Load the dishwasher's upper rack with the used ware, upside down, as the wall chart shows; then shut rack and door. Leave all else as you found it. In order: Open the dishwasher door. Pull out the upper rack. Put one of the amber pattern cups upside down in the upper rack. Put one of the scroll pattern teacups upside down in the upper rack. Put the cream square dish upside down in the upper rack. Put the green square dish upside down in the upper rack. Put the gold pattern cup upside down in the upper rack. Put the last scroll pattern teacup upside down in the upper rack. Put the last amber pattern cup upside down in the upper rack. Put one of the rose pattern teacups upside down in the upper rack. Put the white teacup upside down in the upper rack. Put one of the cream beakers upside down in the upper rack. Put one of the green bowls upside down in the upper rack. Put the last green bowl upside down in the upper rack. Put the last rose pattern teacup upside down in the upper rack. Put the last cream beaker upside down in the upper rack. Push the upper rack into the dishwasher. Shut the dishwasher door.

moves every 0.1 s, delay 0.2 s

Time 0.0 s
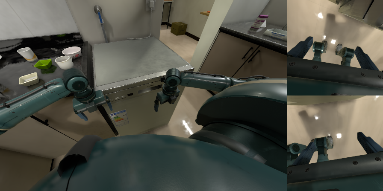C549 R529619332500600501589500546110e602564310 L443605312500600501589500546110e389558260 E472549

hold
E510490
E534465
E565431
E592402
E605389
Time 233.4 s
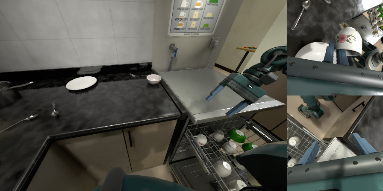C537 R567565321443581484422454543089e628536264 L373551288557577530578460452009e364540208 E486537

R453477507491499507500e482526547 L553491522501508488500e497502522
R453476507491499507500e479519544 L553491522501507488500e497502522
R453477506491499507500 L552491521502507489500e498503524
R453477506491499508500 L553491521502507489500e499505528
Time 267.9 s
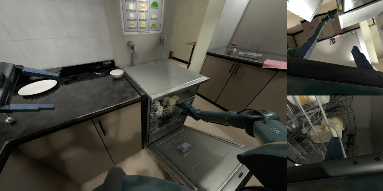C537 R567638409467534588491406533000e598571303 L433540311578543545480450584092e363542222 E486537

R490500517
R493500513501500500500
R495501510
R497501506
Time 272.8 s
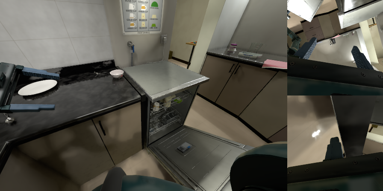C537 R620687274496562578472424559000e617582262 L433540311578543545480450584092e363542222 E486537

R484454530505497505500
R482455532506497505500
R481456533506497505500
R481458534506497506500
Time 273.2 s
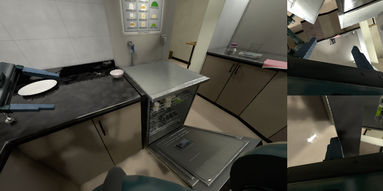C537 R613668286489556582475419553000e624564267 L433540311578543545480450584092e363542222 E486537

R480459536507497506500
R479460537507497505500
R479462538506497505500
R478464539506496505500
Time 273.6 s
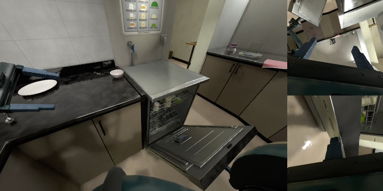C537 R605651301481548586480413544000e627549266 L433540311578543545480450584092e363542222 E486537

R478465539506497505500
R477467541506497505500
R476469542506497505500
R476471542507497505500
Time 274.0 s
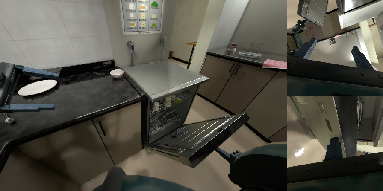C537 R596636318474540588484408537000e628540264 L433540311578543545480450584092e363542222 E486537

R476473543507497505500
R475475544506497504500
R474476545506497504500
R474479545506496504500
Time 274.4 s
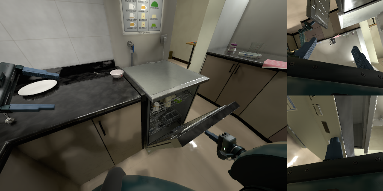C537 R586624336468530590488405527000e628540264 L433540311578543545480450584092e363542222 E486537

R474481546506496504500
R474483546506497504500
R474485546506497504500
R475488544506497504500
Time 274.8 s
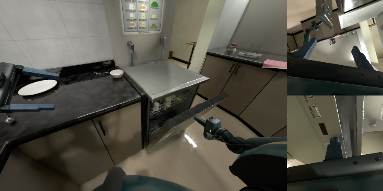C537 R575615355461520590492402519000e627547270 L433540311578543545480450584092e363542222 E486537

R477490541505497504500e488520524
R479492537503498503500
R481494534502498501500
R483496530
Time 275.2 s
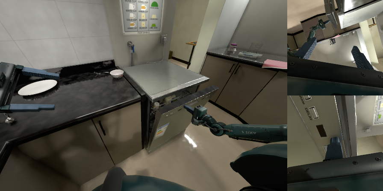C537 R565609374456511589497401511000e622555279 L433540311578543545480450584092e363542222 E486537

R486497526501498500500
R488498521
R490499518500499500500
R491499516
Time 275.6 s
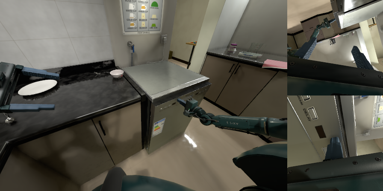C537 R558607386454509588497400509000e617560286 L433540311578543545480450584092e363542222 E486537

R491499517
R493499514
R497501505499500500500
R500500501500500500505
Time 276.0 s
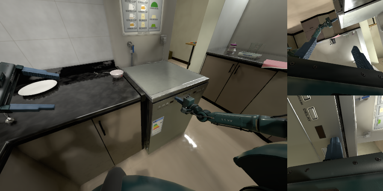C537 R555607391453509588497400508000e615562288 L433540311578543545480450584092e363542222 E486537

hold
hold
hold
hold
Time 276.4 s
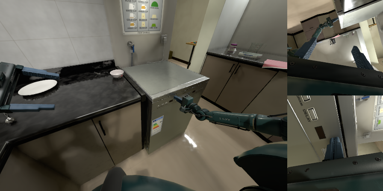C537 R555607391453509588497400508000e615562289 L433540311578543545480450584092e363542222 E486537

R504499494500500500540 L500500500500500500518
R508499486500500500540
R513501476500500500540
R517501471500500500540
R520501465500500500540
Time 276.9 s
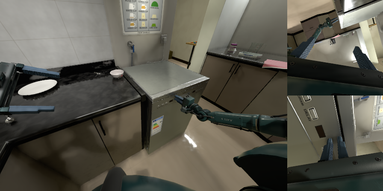C537 R557606387453509588498400508022e618559285 L433540311578543545480450584110e363542222 E486537

R520499463500500500540
R519499465500500500540
R517500469500500500540
R514501475500500500540
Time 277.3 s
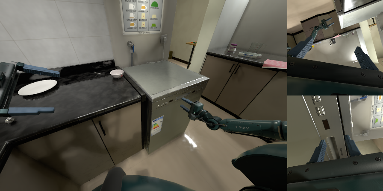C537 R567606371453509588497400509063e624552275 L433540311578543545480450584110e363542222 E486537

R510500482500500500538
R505499491
hold
hold
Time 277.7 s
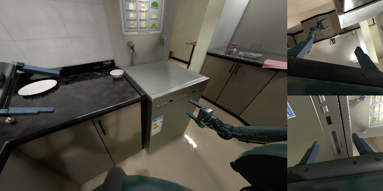C537 R571607363453509588497400509094e626547271 L433540311578543545480450584110e363542222 E486537

hold
hold
hold
hold
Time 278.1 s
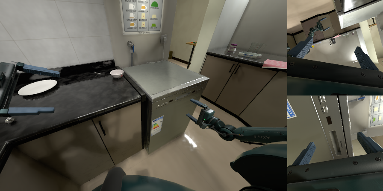C537 R571607363453509588497400509110e626547271 L433540311578543545480450584110e363542222 E486537

hold
hold
hold
hold
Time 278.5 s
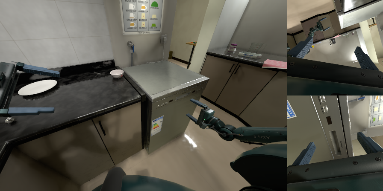C537 R571607363453509588497400509110e626548271 L433540311578543545480450584110e363542222 E486537

hold
hold
hold
hold
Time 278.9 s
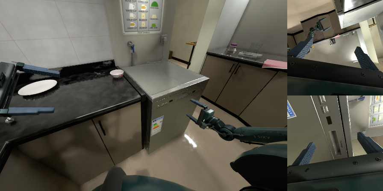C537 R571607363453509588497400509110e626548271 L433540311578543545480450584110e363542222 E486537

done
